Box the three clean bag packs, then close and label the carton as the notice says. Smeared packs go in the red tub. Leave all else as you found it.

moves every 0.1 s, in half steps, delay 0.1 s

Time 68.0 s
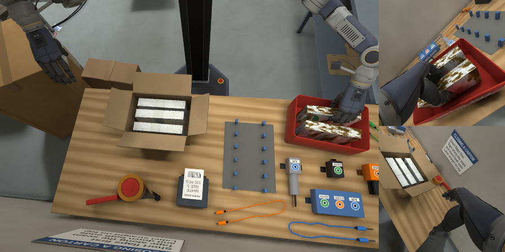C571 R386650359500600500537500407096t515488623i521606624m504606625r487607622l472604602e373646442 L632701330500600500523500597054t515487624i520417625m504419625r487419622l471415610e612652426

Ll501496499
L500498500m500497500
hold
Li501500500
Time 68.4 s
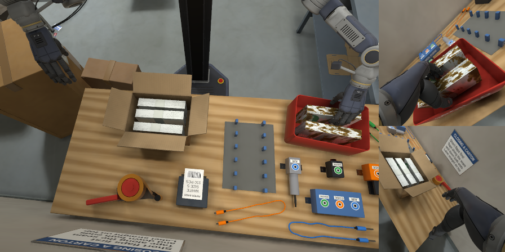C571 R386650359500600500537500407096t515488623i521606624m504606625r487607622l472604602e373646442 L632701330500600500523500597069t515496624i520411625m504411626r487411622l472410609e612652426

L500496503
L500486503
L500466503
L480454502500506500500
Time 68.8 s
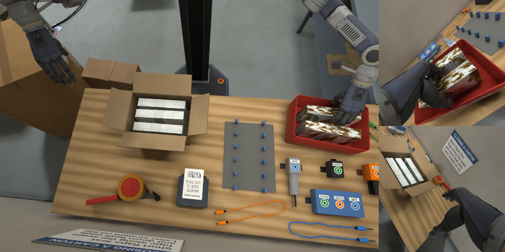C571 R386650359500600500537500407096t515488623i521606624m504606625r487607622l472604602e373646442 L632699330500600500523500597070t515496624i521411625m504411625r487411622l473410609e613652426

L445454506500516500500
R505504496500494500500 L417462508500524500500e504494512
R515512484500482500500 L401474510500528500500e501498512
R526520471500472500500 L394480510500530500500e498504504
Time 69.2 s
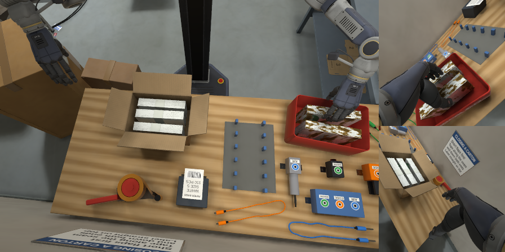C571 R387650358500600500540500408096t515488623i521606624m504606625r487607622l472604602e373646442 L619690331500600500536500593070t515496624i521411625m504411625r487411622l473410609e614650428

R531524465500468500500 L391482510501530502500e496506495
R533524467500466500500 L393484509501532502500e497504490
R533524467500464500500 L393482509498532501500e498502484
R533524467499464498500 L391482510498530501500e499500478
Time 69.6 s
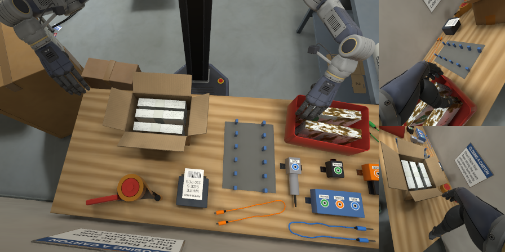C571 R394657349500600501564501424096t515488623i521606624m504606625r487607622l472604602e374647431 L592686333500600500560500580070t515496624i521411625m504411625r487411622l473410609e613651428

R533522467497466500500 L392482511501530502500e499498471
R533522467498466501500 L392482511501530502500e497496462
R534524465500466500500 L394482510500530500500e497496458
R534524465500466500500 L393482509500530500500e495494449
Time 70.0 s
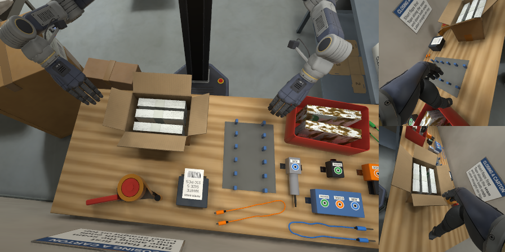C571 R402662341500600500582500443096t515488623i521606624m504606625r487607622l472604602e375646421 L568682335500600500576500565070t515496624i521411625m504411625r487411622l473410609e613650420

R533524467500464500500 L393482509500532500500e492492441
R533522467500464500500 L394480510500532503500e489492437
R533522467499466498500 L394480510500530503500e485490432
R533522467497466500500 L394482510500530500500e478488425
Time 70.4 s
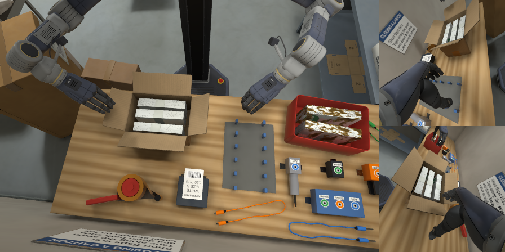C571 R408667334500600501594500465096t515488623i521606624m504606625r487607622l472604602e377645412 L547679336500600500588500547070t515496624i521411625m504411625r487411622l473410609e611649411

R533522467498466501500 L394482510500530500500e470486421
R527520473500472500500 L394482510498530501500e464484420
R520514483500482500500 L391482510498530501500e456484418
R511506492500490500500 L399482511501528502500e451484422
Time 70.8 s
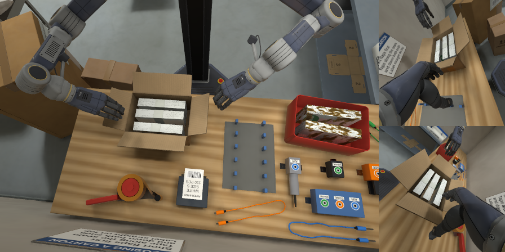C571 R415672327500600500599500488096t515488623i521606624m504606625r487607622l472604602e382642399 L520675338501600500597499522070t515496624i521411625m504411625r487411622l473410609e603644389

L415484509501524502500
L439488507498518501500
R500496503498500501500 L462492505498512501500
L482496503
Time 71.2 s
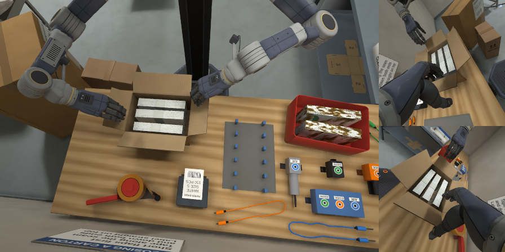C571 R415672326500600500599500490096t515488623i521606624m504606625r487607622l472604602e383642398 L505672340500600500600500508070t515496624i521411625m504410625r487410622l473410609e594642378

R502498503
hold
hold
hold
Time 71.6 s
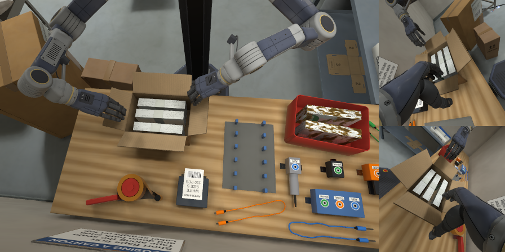C571 R415672326500600500599500490096t515488623i521606624m504606625r487607622l472604602e383642398 L505672339500600500600500508070t515496624i521411625m504410625r487410622l473410609e594642378

hold
hold
R500498503 L502500503
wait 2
R501500502
hold
R501502502 L501502502
R501520502 L503520500
